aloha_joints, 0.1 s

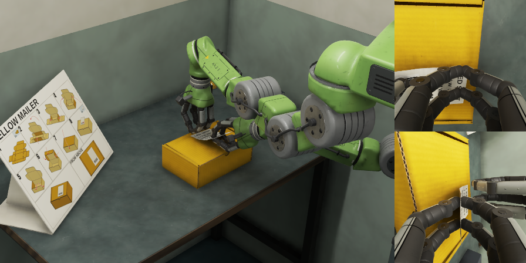R joints -32 -32 65 72 -16 -61 57, 586 -6 914, 87 5 -50, 50 -5 87, 0, tips 19 -5 146, 18 6 146, -18 6 146, -18 -6 146. L joints -18 50 31 15 38 -116 -124, 670 6 910, 4 0 -100, 100 -1 4, 0, tips 18 7 145, 18 -2 144, -18 -4 145, -18 5 145. Torso joints 677. Base. Camera -514 1202 1876, 61 -62 -50, -70 -72 3
[-0.318, 0.868, 0.548, 0.270, 0.664, -2.021, -2.165, 0.00, 0.018, 0.007, 0.145, 0.018, -0.002, 0.144, -0.018, -0.004, 0.145, -0.018, 0.005, 0.145, -0.562, -0.560, 1.132, 1.251, -0.276, -1.062, 1.001, 0.00, 0.019, -0.005, 0.146, 0.018, 0.006, 0.146, -0.018, 0.006, 0.146, -0.018, -0.006, 0.146, 0.677, 0.000, 0.000, 0.000]

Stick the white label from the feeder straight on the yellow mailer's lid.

[-0.269, 0.729, 0.703, 0.298, 0.705, -2.091, -2.172, 0.00, 0.018, -0.015, 0.131, 0.018, 0.029, 0.123, -0.018, 0.029, 0.122, -0.018, -0.030, 0.122, -0.563, -0.560, 1.131, 1.251, -0.277, -1.061, 1.003, 0.00, 0.019, 0.003, 0.142, 0.018, -0.005, 0.141, -0.018, -0.005, 0.140, -0.018, 0.005, 0.140, 0.677, 0.000, 0.000, 0.000]
